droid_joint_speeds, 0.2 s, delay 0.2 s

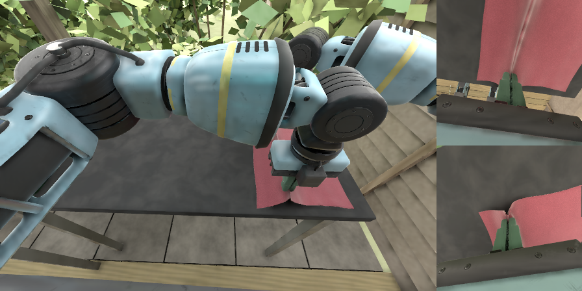R joints 131 29 -94 84 96 -87 55, 595 -146 894, 6 4 -100, 0 -100 -4, 2. L joints 133 -8 -91 88 100 -86 96, 395 -143 895, 0 -4 -100, -1 -100 4, 2. Torso joints 321. Base. Head 3 49. Camera 219 4 1218, 66 3 -75, 5 -100 0

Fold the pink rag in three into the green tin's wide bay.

[0.24, -0.04, 0.15, 0.03, 0.11, -0.07, 0.51, 1.00, 0.11, 0.45, 0.35, 0.28, 0.24, -0.17, -0.47, 0.98, 0.005, 0.000, 0.000, 0.00, 0.00, 0.00]
